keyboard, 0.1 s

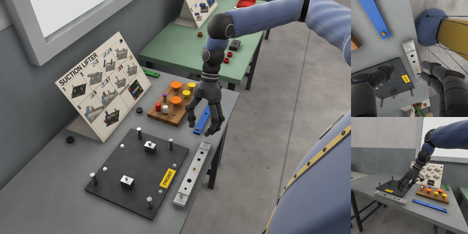R 100 735 687, -11 90 -42, 71 -22 -67, 62, tips 0 -47 177, 15 38 178, -15 38 178. Base. Camera 856, 0 71 71, 100 0 0

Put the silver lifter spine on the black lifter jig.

> a3 f3 s12 i3 q3 x3 index 0 -2 0 middle 0 -2 0
